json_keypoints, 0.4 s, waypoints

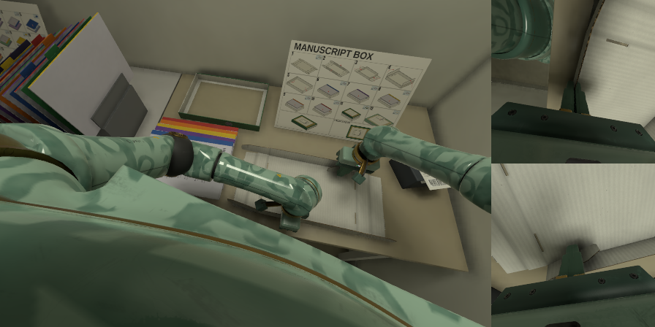R 495 -155 822, -2 10 -99, -19 98 10, 0. L 272 -30 826, 0 -2 -100, 98 19 -1, 1. Base. Camera 89 26 1477, 41 18 -89, 41 -91 0
{"right": {"points": [497.1, -167.1, 941.7, 497.0, -164.7, 821.3, 493.3, -145.1, 823.4]}, "left": {"points": [272.4, -27.4, 945.9, 282.4, -27.7, 825.8, 261.7, -31.7, 826.0]}, "base": [0.0, 0.0, 0.000]}

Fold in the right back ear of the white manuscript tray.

{"right": {"points": [508.8, -159.0, 941.6, 509.4, -156.7, 821.2, 505.6, -137.1, 823.2]}, "left": {"points": [272.5, -27.7, 945.0, 281.3, -27.5, 824.9, 261.6, -31.3, 825.1]}, "base": [-0.1, 0.4, 0.000]}
